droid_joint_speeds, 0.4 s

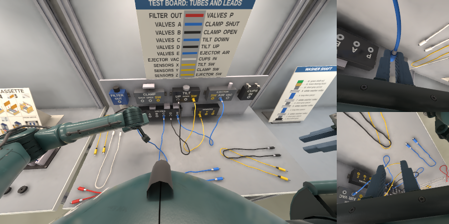R joints 120 118 -101 122 106 -97 -52, 261 -436 282, 19 34 -92, -88 47 -1, 28. L joints 60 34 -81 113 32 -96 97, 479 143 131, 51 20 -84, -39 92 -1, 11. Torso joints 500. Base. Head -3 45. Camera 110 -4 590, 71 -4 -71, -5 -100 0

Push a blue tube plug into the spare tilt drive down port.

[0.00, 0.00, -0.01, 0.00, 0.00, 0.01, 0.00, 0.74, 0.16, -0.61, -0.07, 0.15, 0.08, -0.37, -0.02, 1.00, 0.003, 0.000, 0.000, 0.000, 0.00, 0.00]
